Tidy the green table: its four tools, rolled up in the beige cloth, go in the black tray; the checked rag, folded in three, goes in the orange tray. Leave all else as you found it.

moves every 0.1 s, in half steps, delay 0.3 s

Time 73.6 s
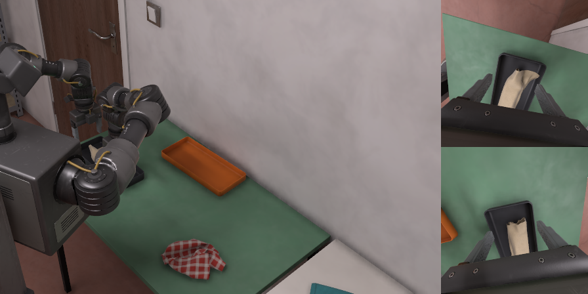C537 R419820641500600501428501431090e456727598 L380820682500600501572499569090e332726653

L502502502
hold
R516496478500488500520
R544490441500470500500e564472476
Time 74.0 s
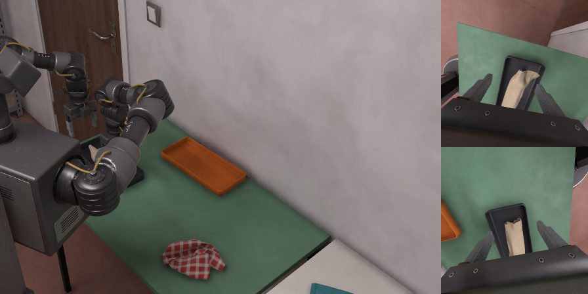C537 R419817640500600500428500431090e457725598 L379817681500600500572500569090e329723654

R570486413500456500500
R578486400500452500500
R580486398498450500500
R578486398498450500500
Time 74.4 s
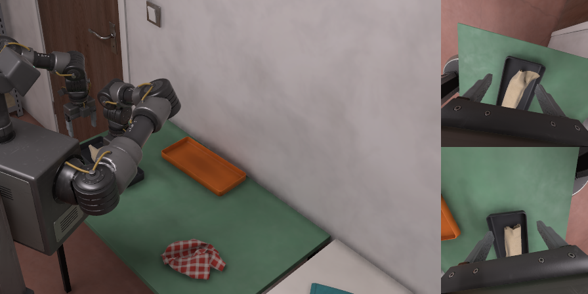C537 R424816633500600500437500422097e462723596 L378817681500600500572500569090e329723654

R576486400498450500500
R576486398500450500500e589472425
R578486398500450500500
R576486400498450500500
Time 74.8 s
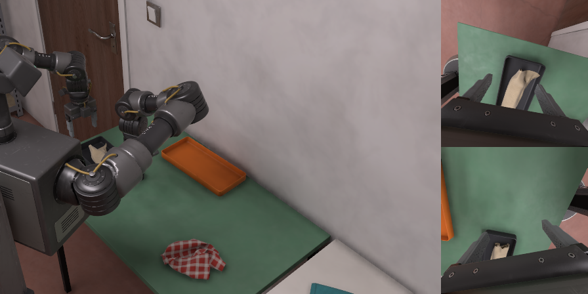C537 R440814613500600500467500406110e482717585 L379817681500600500572500569090e330723654

R576486400498450500500
R576486400498450500500
R578486400498450500500
R578486400498450500500e564492379
